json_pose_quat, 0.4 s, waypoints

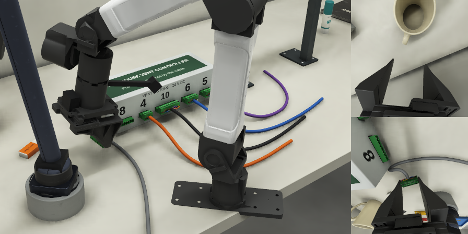R 158 -48 42, -2 18 -98, -72 -68 -11, 42. L 301 239 129, 0 -4 -100, -6 100 -4, 75. Camera -773 -281 681, 85 8 -53, 12 -99 3
{"right": {"position": [0.158, -0.048, 0.042], "rotation": [0.081, -0.916, 0.390, 0.043], "gripper": 0.042}, "left": {"position": [0.301, 0.239, 0.129], "rotation": [0.001, -0.029, 0.999, -0.019], "gripper": 0.075}}

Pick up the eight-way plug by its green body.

{"right": {"position": [0.152, -0.096, 0.039], "rotation": [0.034, -0.761, 0.646, 0.046], "gripper": 0.032}}
